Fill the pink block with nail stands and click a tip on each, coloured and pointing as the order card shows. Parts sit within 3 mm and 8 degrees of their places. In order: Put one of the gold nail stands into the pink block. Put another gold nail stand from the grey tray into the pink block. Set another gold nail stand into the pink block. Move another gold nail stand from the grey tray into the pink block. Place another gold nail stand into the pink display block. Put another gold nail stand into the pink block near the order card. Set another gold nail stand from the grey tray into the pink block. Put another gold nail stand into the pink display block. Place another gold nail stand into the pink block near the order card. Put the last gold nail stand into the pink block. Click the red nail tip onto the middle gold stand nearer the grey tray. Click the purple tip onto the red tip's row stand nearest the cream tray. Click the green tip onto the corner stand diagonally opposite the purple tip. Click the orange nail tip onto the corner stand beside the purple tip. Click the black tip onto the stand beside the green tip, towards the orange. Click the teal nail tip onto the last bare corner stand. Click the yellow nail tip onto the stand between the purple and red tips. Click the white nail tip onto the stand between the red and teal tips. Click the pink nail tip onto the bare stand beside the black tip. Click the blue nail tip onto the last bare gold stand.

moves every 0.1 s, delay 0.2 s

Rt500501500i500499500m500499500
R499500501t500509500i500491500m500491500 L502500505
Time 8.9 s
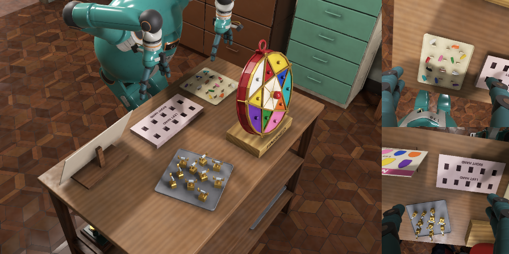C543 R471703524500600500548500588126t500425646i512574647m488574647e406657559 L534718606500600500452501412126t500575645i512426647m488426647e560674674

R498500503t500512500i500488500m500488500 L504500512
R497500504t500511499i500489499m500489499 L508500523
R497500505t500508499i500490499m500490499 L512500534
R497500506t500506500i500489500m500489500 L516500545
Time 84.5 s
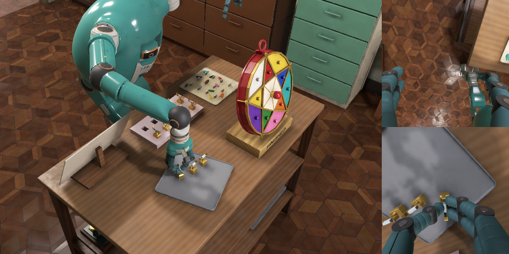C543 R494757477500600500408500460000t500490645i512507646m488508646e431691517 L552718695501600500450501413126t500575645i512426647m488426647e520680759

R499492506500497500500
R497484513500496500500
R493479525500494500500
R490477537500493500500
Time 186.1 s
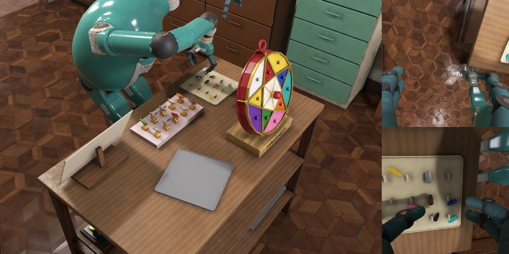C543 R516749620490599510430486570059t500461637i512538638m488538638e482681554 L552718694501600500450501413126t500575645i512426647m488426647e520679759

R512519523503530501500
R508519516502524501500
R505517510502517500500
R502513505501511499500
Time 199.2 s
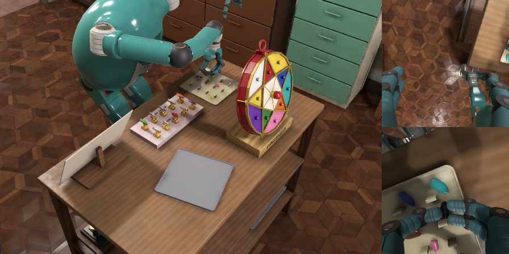C543 R527767630500600500586500551006t500487629i512510631m488510631e491699564 L552718695501600500450500413126t500575645i512426647m488426647e520679759

R477481466500535500500
R472483459500538500500
R470484456500539500500
R468486454500539501500e463485458
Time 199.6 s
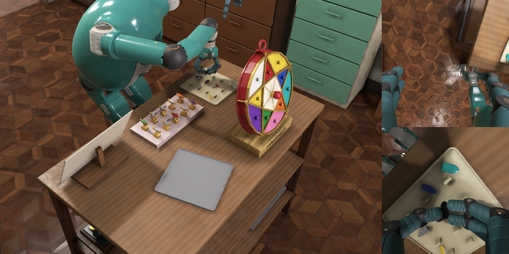C543 R517758616501600500600499499006t500487629i512510631m488510631e482694549 L552718695501600500450500413126t500575645i512426647m488426647e520679759

R468488453500539501500e459485461
R467490453500539501500e454488461
R467491452500539501500e448490464
R467492452500538500500e444490469
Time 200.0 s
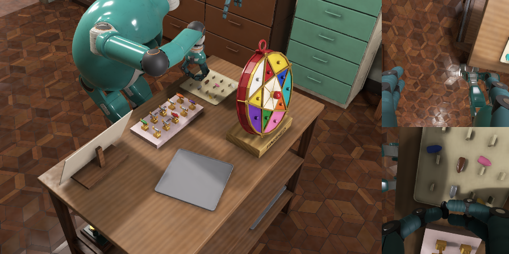C543 R503752595500600500582500443006t500487629i512510631m488510631e463688531 L552718695501600500450500413126t500575645i512426647m488426647e520679759

R467493452500538500500e440493473
R467495452500539501500e438493479
R468496453500539501500
R469497454499539501500
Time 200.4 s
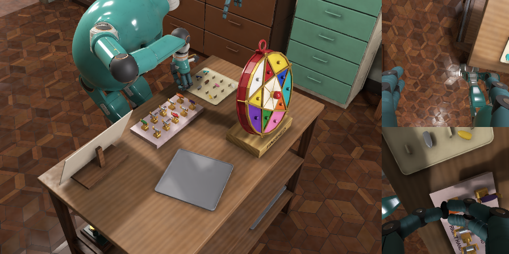C543 R489749577501600501544500410006t500487629i512510631m488510631e437684519 L552718694501600500450500413126t500575645i512426647m488426647e520679759

R469499455499538500500
R471502457500538500500
R474504461500537500500
R479507470500533501500m500496498
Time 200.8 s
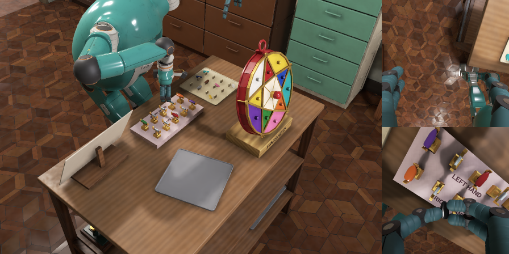C543 R475748557501600500486500401006t500487629i512510631m488510631e409683517 L552718694501600500450500413126t500575645i512426647m488426647e520679759

R485509479499527501500
R492509488499519500500
R497507495500511500500
R499504498500505500500
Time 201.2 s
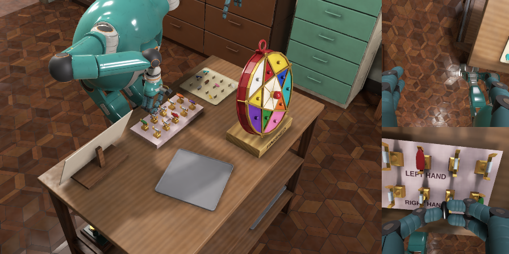C543 R467752545500600500441500419006t500487630i512510631m488510631e397683520 L552718695501600500450500413126t500575645i512426647m488426647e520679759

hold
hold
hold
R501503501500500500500
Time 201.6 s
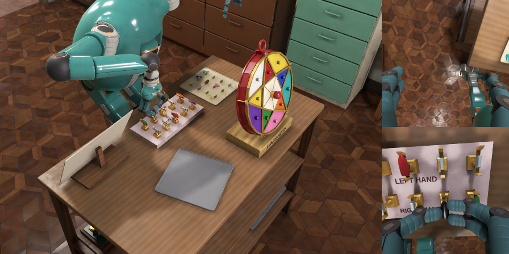C543 R466753545500600500437500422006t500487630i512510631m488510631e396683520 L552718695501600500450501413126t500575645i512426647m488426647e520679759

R501506501
R500507501
R500507500
R500506500
R500505500
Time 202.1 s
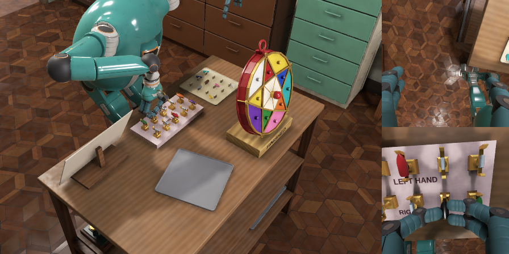C543 R467755545500600500437500422006t500487630i512510631m488510631e397684519 L552718694501600500450501413126t500575645i512426647m488426647e520679759

hold
hold
R500501500t500502499i500499500m500497498
R500500500t500501500m500499500
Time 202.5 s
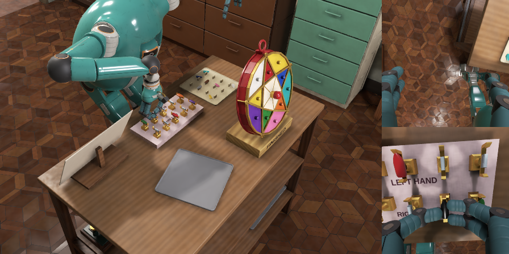C543 R467757545500600500437500422006t500487629i512510630m488510631e397684519 L552718695501600500450500413126t500575645i512426647m488426647e520679759

R500499500t500499500i500501500m500501500
R500498500t500498500i500502500m500502500
R500496500t500496500i500504500m500504500
R500495500i500505500m500505500
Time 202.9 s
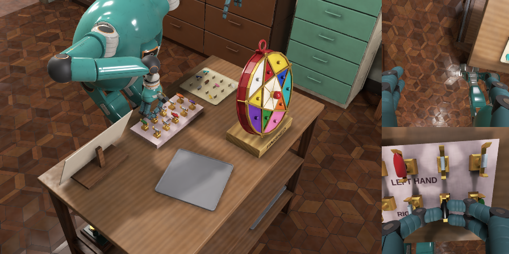C543 R467756545500600500437500422008t500486629i512511631m488511631e397684519 L552718694501600500450501413126t500575645i512426647m488426647e520679759

hold
hold
hold
hold
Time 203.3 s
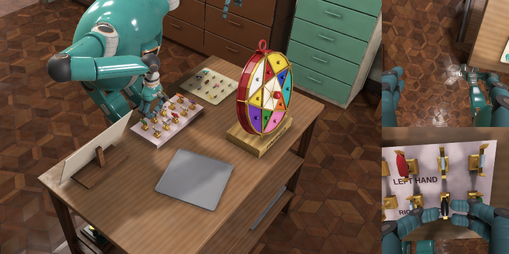C543 R467755545500600500437500422016t500483629i512516631m488516631e397684519 L552718694501600500450501413126t500575645i512426647m488426647e520679759

R500499500t500505500i500496500m500496500
R501498499t500506500i500495500m500495500
R501498499i500495500m500495500
Rt500504500i500495500m500495500
R500501500t500503500i500495500m500495500
R500502500t500503500i500495500m500495500
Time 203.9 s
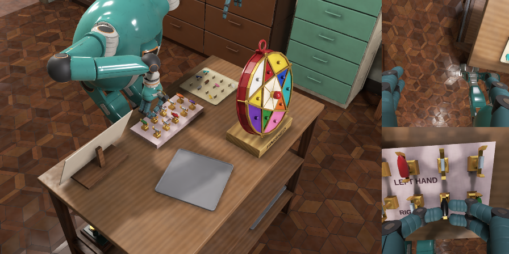C543 R467754545500600500437500422005t500488629i512511631m488511631e397684519 L552718694501600500450501413126t500575645i512426647m488426647e520679759

R500505500t500504500i500495500m500495500
R500507500t500504500i500497500
R500507500t500501499i500498499m500498499
R500509500t500502499i500497499m500497499
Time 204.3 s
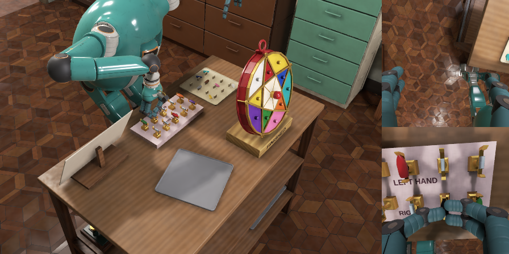C543 R467756545500600500437500422000t500493629i512505631m488505631e397684519 L552718695501600500450501413126t500575645i512426647m488426647e520679759

R500512500t500503498i500496498m500496498
R499513500
R499513500m500498501
hold
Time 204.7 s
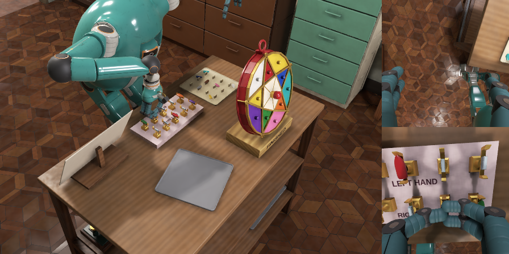C543 R467757545501600500437500422000t500495626i512502627m488503627e398684519 L551718695501600500450500413126t500575645i512426647m488426647e520679759

hold
R499498500i500499502m500499502
R499486501500499501500t500494504i500507506m500507506
R503479505499492501500t500480509i500523509m500522509
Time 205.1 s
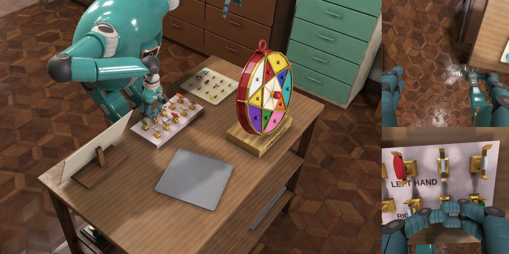C543 R467757545501600500437500422000t500495626i512502627m488503627e398684519 L551718695501600500450500413126t500575645i512426647m488426647e520679759

R507478513498484501500t500470509i500529509m500533509
R515482524498476501500t500474506i500528506m500528506e531494497
R522488535497469502500m500517502
R528494543496466502500i500509500
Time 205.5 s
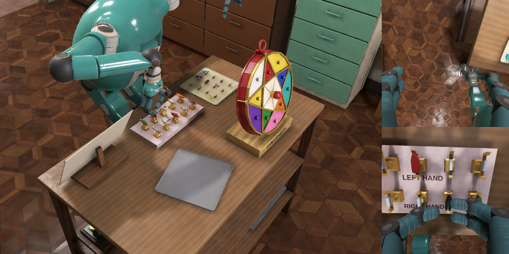C543 R469749548500600498451498413037t500472636i512525638m488527638e404683518 L551718695501600500450501413126t500575645i512426647m488426647e520679759

R531499549496466501500
R532502550497467500500
R531505550497468500500t500499500e569503516
R532507551497469499500e567503523
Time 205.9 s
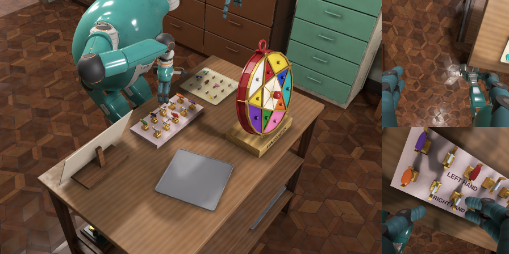C543 R482746568500600492500492400058t500462637i512538639m488538639e434683519 L552718694501600500450501413126t500575645i512426647m488426647e520679759

R532509551498470498500t500499501e562503530
R531510550498471498500
R530510550498472498500
R530511550498474498500
